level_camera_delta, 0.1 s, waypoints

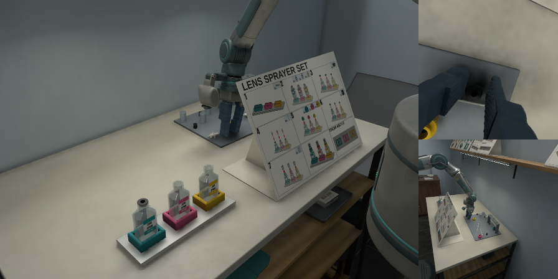R 49 503 972, -11 96 -24, -74 -24 -63, 26. Base. Camera 532, 0 48 88, 100 1 0

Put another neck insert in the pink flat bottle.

R500505500500500500500 B501500500
